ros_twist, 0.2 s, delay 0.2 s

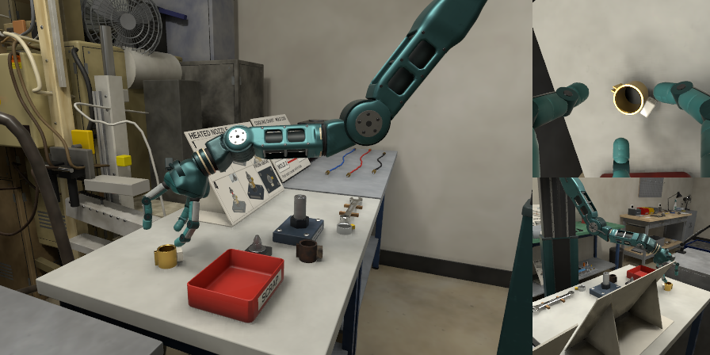R 504 428 83, 24 33 -91, -45 -79 -41, 73, tips 0 -45 152, 39 22 153, -39 22 152. Base. Camera -132 782 369, 68 -70 -24, -72 -70 0

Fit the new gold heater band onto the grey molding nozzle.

twist: {linear: {x: 0.004, y: 0.008, z: -0.016}, angular: {x: -0.24, y: -0.19, z: 0.60}}
gripper: {position: 0.073}
thumb: {thumb_x: 0.000, thumb_y: 0.000, thumb_z: 0.000}
index: {index_x: 0.000, index_y: 0.000, index_z: 0.000}
middle: {middle_x: 0.000, middle_y: 0.000, middle_z: 0.000}
cmd_vel: {linear: {x: 0.000, y: 0.000}, angular: {z: 0.00}}
